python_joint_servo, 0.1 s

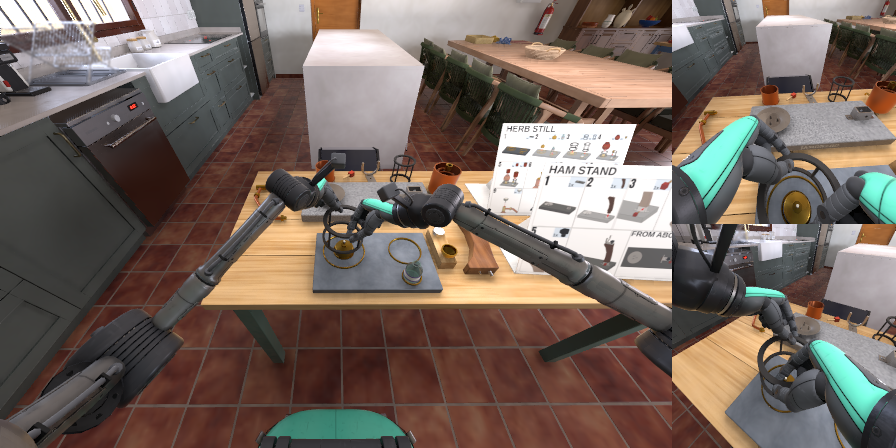R joints 53 49 -57 110 62 -48 49, 505 -41 887, -14 53 -84, 97 25 0, 0, tips 17 35 124, 19 53 125, 6 45 63, -10 43 56, -22 42 51. L joints 43 17 -39 97 20 -68 70, 600 -7 894, 14 -54 -83, -97 -25 0, 0, tips 15 -38 124, 16 -57 125, 7 -45 63, -10 -43 56, -22 -42 51. Torso joints 239. Base. Head 0 38. Camera 144 0 1292, 70 0 -71, 0 -100 0
right.servo_j([0.928, 0.849, -1.001, 1.923, 1.077, -0.835, 0.853])
right.gripper.move(0.000)
right.move_thumb(0.017, 0.035, 0.124)
right.move_index(0.019, 0.053, 0.125)
right.move_middle(0.006, 0.045, 0.063)
right.move_ring(-0.010, 0.043, 0.056)
right.move_little(-0.022, 0.042, 0.051)
left.servo_j([0.755, 0.295, -0.686, 1.699, 0.341, -1.186, 1.219])
left.gripper.move(0.000)
left.move_thumb(0.015, -0.038, 0.124)
left.move_index(0.016, -0.057, 0.125)
left.move_middle(0.007, -0.045, 0.063)
left.move_ring(-0.010, -0.043, 0.056)
left.move_little(-0.022, -0.042, 0.051)
torso.move(0.239)
base.move(0.000, 0.000, 0.000)
head.move(-0.001, 0.663)

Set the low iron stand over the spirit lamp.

right.servo_j([0.929, 0.849, -1.001, 1.923, 1.079, -0.836, 0.852])
right.move_thumb(0.018, 0.051, 0.118)
right.move_index(0.020, 0.038, 0.119)
right.move_little(-0.021, 0.042, 0.051)
left.servo_j([0.756, 0.294, -0.687, 1.696, 0.342, -1.184, 1.218])
left.move_thumb(0.018, -0.055, 0.118)
left.move_index(0.019, -0.040, 0.119)
left.move_ring(-0.011, -0.042, 0.056)
left.move_little(-0.021, -0.041, 0.052)
